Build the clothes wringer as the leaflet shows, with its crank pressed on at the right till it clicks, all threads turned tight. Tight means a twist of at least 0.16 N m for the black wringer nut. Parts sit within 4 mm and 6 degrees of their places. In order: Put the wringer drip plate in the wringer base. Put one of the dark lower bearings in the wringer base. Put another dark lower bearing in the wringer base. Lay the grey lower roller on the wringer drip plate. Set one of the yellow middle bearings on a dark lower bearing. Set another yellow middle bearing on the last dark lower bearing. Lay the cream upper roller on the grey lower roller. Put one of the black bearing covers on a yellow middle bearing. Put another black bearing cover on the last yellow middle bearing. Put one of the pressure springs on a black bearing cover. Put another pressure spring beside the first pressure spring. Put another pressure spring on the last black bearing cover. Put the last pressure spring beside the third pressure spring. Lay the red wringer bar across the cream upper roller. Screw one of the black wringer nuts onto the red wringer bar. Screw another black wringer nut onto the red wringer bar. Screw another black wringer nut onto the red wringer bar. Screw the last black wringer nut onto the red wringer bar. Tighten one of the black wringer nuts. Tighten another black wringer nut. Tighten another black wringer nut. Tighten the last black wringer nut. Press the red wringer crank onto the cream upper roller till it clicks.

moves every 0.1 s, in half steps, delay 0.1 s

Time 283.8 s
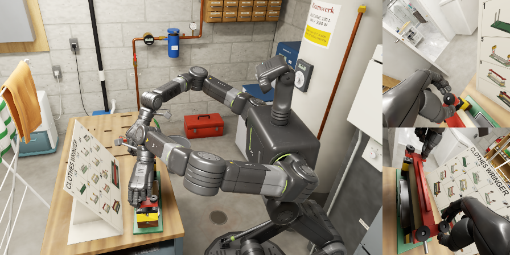C533 R454679485500600501450501413030t514525624i523569626m506569625r490541566l478539559e513630567 L463679418500600500508500600030t515476625i524431626m507430626r490460566l478460559e515616385

R503500498500400500500t500504500i500494500m500495500 L501498497500402500500t500494500i499506500m500506500e486504569
R503498498498434501500t500504500i500494500m500495500 L502498499500436500500t500499500i499504500m500506500
Rt500499500i500498499m501500500 Lt501495499i499503499m500503499
Rt500507498i500496498m500499499r500500499l500500499 Lt502488497i499506498m499506497r500500498l501500498
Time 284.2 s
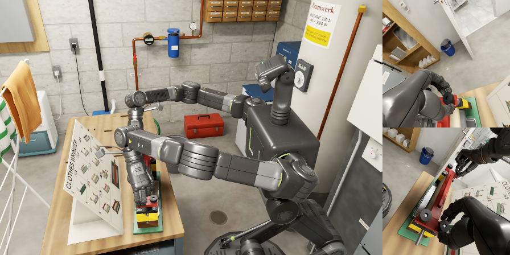C533 R454680485500600500510500400022t515527624i524564626m506564625r490540566l479539559e506643558 L462679418500600500449500586022t514472625i524436626m507435627r490460566l478460559e512617397

Rt501514496i499494498m500496498r500500497l500500497 Lt503481494i499508497m499508496r500500497
Rt501516496m500494498l501500497 Lt502481494i499509497m499508496l501500497
Rt501511497m500495498r500500497 Lt502481494i499510497m500509496r500500497
R501496497500508500500t501511497i499493498r500500497l501501498 L503496498500510500500r500500497l501500498
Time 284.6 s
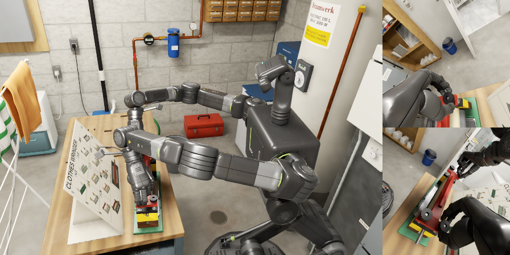C533 R454680485500600500511500401020t515529624i524564626m506565625r490540564l479539557e506643558 L463680419500600500448500586019t515470624i524436626m506436626r490460563l479460557e512617397

R501498497500546500500l501501498 L502498496500544500500l500500498
R502498499501582502500r500500497l500500498 L502498496500582500500t501482494r500500497l500500498e520464467
R503496498501596502500i499494498r500500497l500500498e536470551 L502496496501596502500
R503498498500596500500t502512497i498493498m500495498l500500498 L502498496500596500500r500499497l500499498
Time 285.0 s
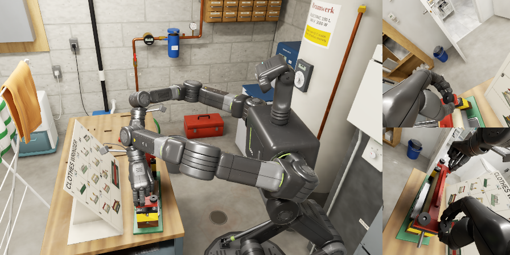C533 R454680485500600500482500402020t515529624i524563625m506564625r490540561l479540555e509642563 L463680419500600500475500597018t516470624i525437625m506436625r490460560l479460555e514613394

R501498497500592500500t503514496i498492498m500493498r500501497l500501498 L501498497500590500500
R501496497500592500500t503516495i498491497l500501498e507462503 L501498497500590500500e528482438
R502496499500590500500r500501498 L501496497502590499500t500482494r500499498l500499498
R502498499500594500500m499493497r500501498l500501499e486464473 L501496497502592499500e536490429
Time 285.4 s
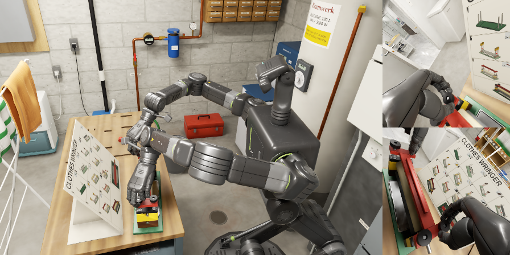C533 R454680485500600500426501433019t514529624i524563625m507564625r490541558l478541552e513635568 L463680418500600500541500591018t516470624i525437625m506437625r490459558l478459553e520608382

R501498497500602500500t503515496 L502498499500598500500
R501496497500610500500 L502498499501608502500m499508497r500498499e546510411
R502496499500612500500r499502499 L502498499501610502500
R502496499500612500500e458478408 L502496499500610500500
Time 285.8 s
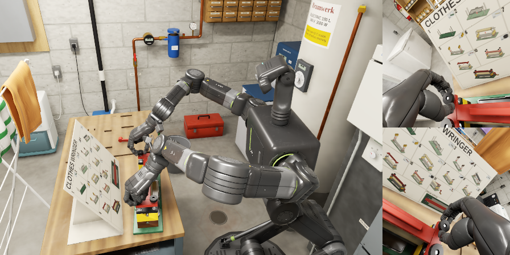C533 R454680485501600500400501508019t515529624i524563625m506564624r490542556l478542551e507627555 L463680418501600500594499534018t516471624i525437625m506437625r490458556l478458551e530609361

R502496499500604500500 L502496499500602500500
R502496499502590499500e471484414 L502496499502590499500
R503498501502584499500e482470420 L502496499502582499500e513522476
R503496501500580500500e493452420 L500496500503580501500e505544474
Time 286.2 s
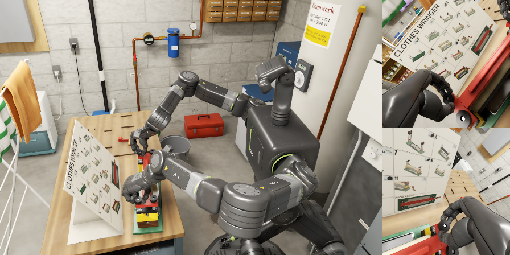C533 R454680485500600500424500565019t514529624i524563625m506564624r489543556l478542551e502625543 L463680418501600499596499472018t516470624i525437625m505437625r490457556l478458551e536615352

R503496501500578500500t504516495e499450421 L501496502501578502500t499482494e493576476
R503496501500578500500e502456419 L501496502502578499500e482600483
R503496501500584500500t502510498i499494499m500496499e498480424 L501496502501582497500t499488497i498506498m500505498e469602503
R503496501500592500500t500502500i500498500m500499500 L500496500501592497500t500497500i500501500m500501500e456600527
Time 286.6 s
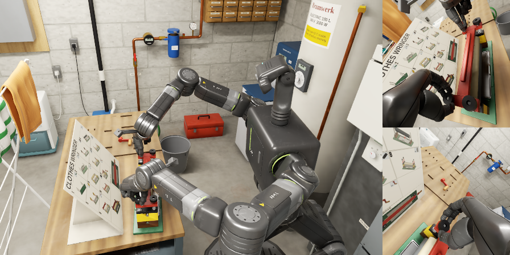C533 R454680485500600500471500596019t515530624i524563625m506564624r489543556l478542551e501615526 L463680418500600499566500425018t516470624i525437625m505437625r490457556l478458551e535627347

R503496501500598500500t499499500i500500499m500501500e490528441 L503498501502600499500t500501500i500499500m500499500
R503498501500570500500t500498500i500501500 L504498502503572498500t500502500m500499500
R503498501500524500500t500498500i499502500m500502500e499504479 L505498504501528497500t500503499i500500499m500498499
R504496502500468500500t500497500i499502500m500502500 L505496501499472498500t500503500i500499500m500497500
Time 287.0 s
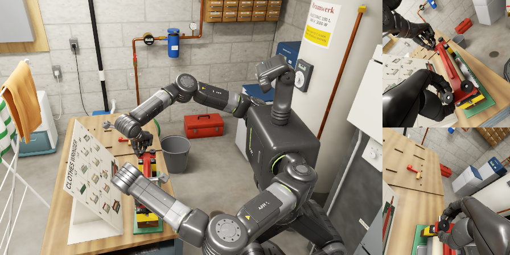C533 R453680485500600500531500595022t514528624i524565625m506566625r489543556l478542551e500618515 L462680418500600500512500401022t516472625i525434626m505436625r490457556l478458551e527641353

R504494502500426500500t500497500i500502500m500503500e514462531 L505494501499426498500t500504500i500497500m500496500
R503492501498408501500i500502500 L503490501500406500500t500502500i500497500
R503494501498404501500i500502500r500500503l500500503 L504494502501404502500
R502500503500408500500r500500504 L502500503500408500500
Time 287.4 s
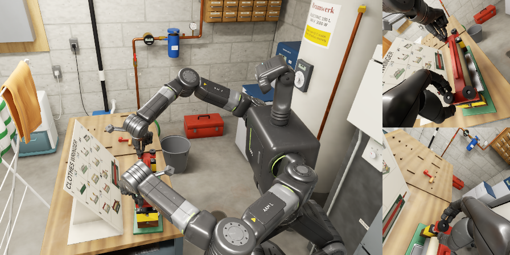C533 R454679485500600500491500600028t515525624i524568626m506568625r489543556l478542551e502612520 L463679418501600499550499413029t516476624i525432626m505432625r490457556l478458551e532638348

R499500503500410500500 L500498504500410500500i500499500r500501502l500501501
R499498503500412500500r500498504l501498503 L500498504500410500500t499500500i499499500m500499500r500502504l501501504e492464514
R501498502500410500500r500499503 L500498504501408502500l500501503
R504496502500402500500m501501500l500499502 L502496503501400502500m501499500r500501506l501501506e468464540
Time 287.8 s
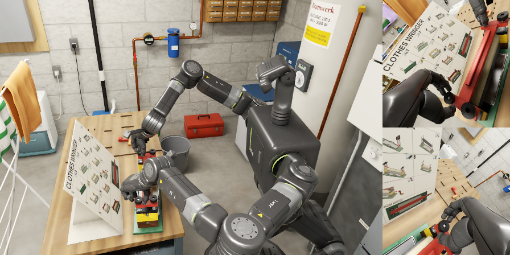C533 R454679485500600500427500568029t515525624i524569625m506569625r490542561l478541555e506609538 L463679418501600500595499467030t516476624i525431626m505431625r490459558l478460553e533630348

R504498502499394498500r500498504l500500502e531514596 L501496502500392500500r500501505
R502498503497390499500 L501496502500388500500r500501504l501501504
R501498502498392501500r500499503e533530588 L499496503500390500500r500500502l500500502
R501500502498398501500l501500501 L501498502499396498500r500500502
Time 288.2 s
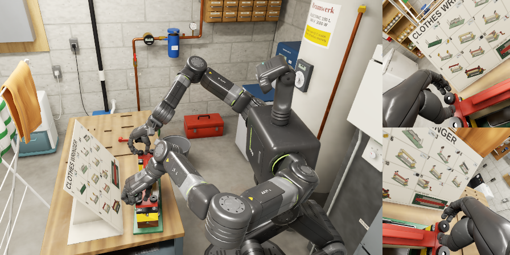C533 R454679485501600500400501509030t515525624i524569625m507570625r490540565l478540557e511611553 L463679418500600501595500532030t515476624i524430625m506430625r490460564l479461558e527625357

R501498502500408500500 L502498499499406498500l500500501e455494579
R501498502500416500500l500500501e509524527 L504500500499414498500e467478576
R502496499498418501500e504540526 L504500500499416498500e478456579
R502498499498418501500l500499501e491568520 L503500498500418500500e485450579
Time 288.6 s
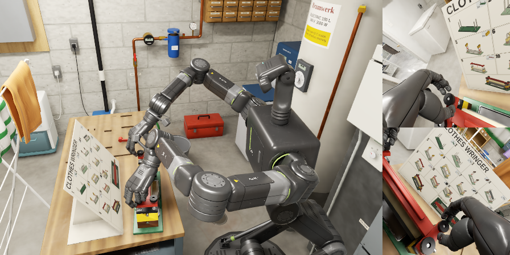C533 R454679485500600501420501439030t515525624i524569625m507570625r490540566l478540558e516619565 L463679418500600500547500588030t515476624i524430625m506430625r490460566l478461559e517620377

R501502502500418500500e480592510 L502500499500418500500e485472572
R500502500500416500500t500502500i500497500m500498500l501499501e470596490 L500500500500416500500t500498500i500503500m500503500e482494567
R502502499500406500500t500504500i500495500m500495500e461600467 L502502499500408500500t500496500i500505500m500505500e482504570
R502500499500398500500t500504500i500495500 L502500496500400500500t500496500i500506500m500505500e483512564
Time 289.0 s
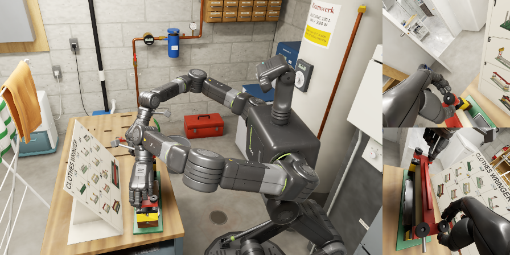C533 R454679485500600500460500408029t515525624i524568625m507569625r490540566l478539559e512633566 L463680419500600500497500600030t515475624i524431625m506431625r490460566l478461560e514616387

R503498498500420500500t500504500i500494500m500495500e465540446 L503496498500422500500t500496500i500506500m500505500
R502494496498462501500t500504500i500499500m499500500 L503496498t500499500i500506500m500505500
Rt501505499i499496499m500499499 L504498500500494500500t500497499i499502499m500503499
Rt501512497i499494498m500496498r500500497l500500498 Lt501490497i499504498m499505497r500500498l501500498
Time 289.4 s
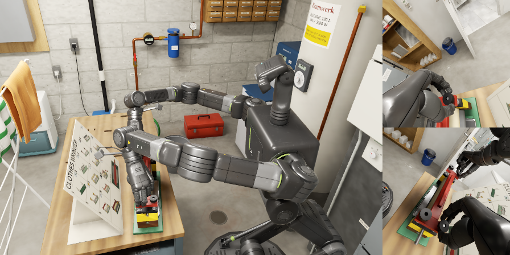C533 R453680485500600500511500401022t515527625i524564626m506565625r490540566l479539560e506643558 L462680418500600500448500586022t515473624i525437626m507435626r490460566l478461560e512618396

Rt502518494i499491497m500493497l501500497 L503498501t502483495i498506497m499507496r500500497
R501498497501514502500 L502498499500512500500t501483495i498508497l501500497
R503498498503550501500t503517495i498490497m499492498r500500497l501501497 L503498498500550500500i498509498m500508497r500500497e511476484
R503498498503586501500e533472550 L503496498503586501500r500500497l501500497
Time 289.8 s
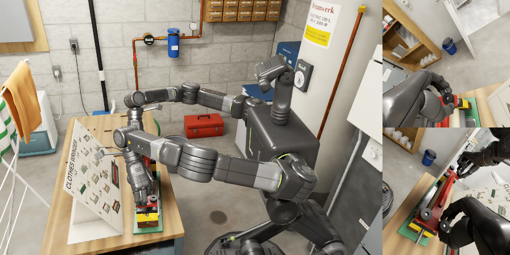C533 R454680485500600500509500400019t514529624i524563625m506564624r490540563l479539557e506643558 L462680418500600500451500587020t516471624i524437625m506436625r490460563l479461557e512618396

R502498499500598500500r500500497l500500498 L503496498500598500500
R502498499498594501500r500501497l500500498 L503498498500594500500i499509497r500500497l500500498
R502498499500592500500 L502498499500592500500l500500498e525474449
R502498499500590500500r500501497l500501498e504460500 L502498499500590500500
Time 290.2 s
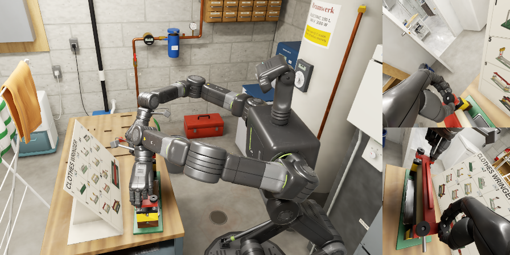C533 R454680485500600500449500414019t515529624i524563625m506563625r490540560l479540554e513638567 L463680418500600500511500599019t516471624i524437626m506437625r491460560l479461555e517611387

R502498499500590500500 L502498499500588500500t499484495r499499498l500499498
R503498498500594500500e484464470 L502496499502590499500e535492427
R501498497500602500500r500501498l500501499 L501498497502600499500
R502498499500612500500 L502498499501610502500
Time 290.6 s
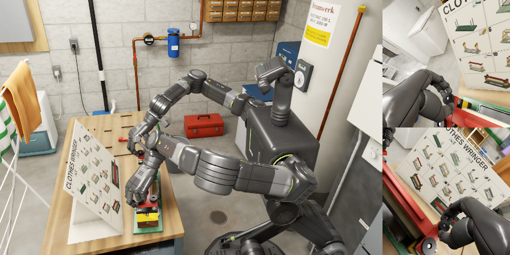C533 R454680485500600500408501462019t515529624i524563625m506563625r490541557l478540552e512630565 L463680418501600500569499573019t516471624i524437625m506437625r490459558l479460552e523608374

R502498499500612500500e458474416 L503498498501610502500r500499499l500499499e548526410
R501498497500612500500 L502498499500610500500
R502496499500602500500 L502496499500600500500
R502498499500592500500e471494417 L502496499502590499500t499485496r500498499e526538451
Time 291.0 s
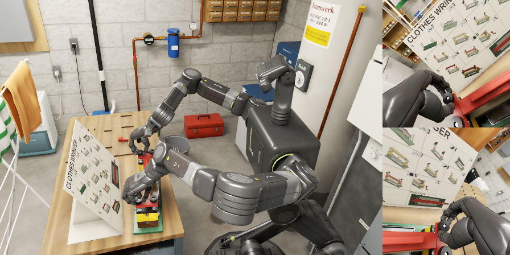C533 R454680485500600500407500538019t515529624i524563625m506563625r490542556l478541551e505625550 L463680418501600500600499503019t516471624i524437625m506437625r490459557l478459551e532612357

R502498499502582499500e481476423 L502498499502580499500
R503498501501578497500e492458421 L500496500501578502500e507520484
R503498501499578498500e498452419 L501496502501578502500e492566479
R503498501500580500500e503456421 L501496502502578499500e480600486
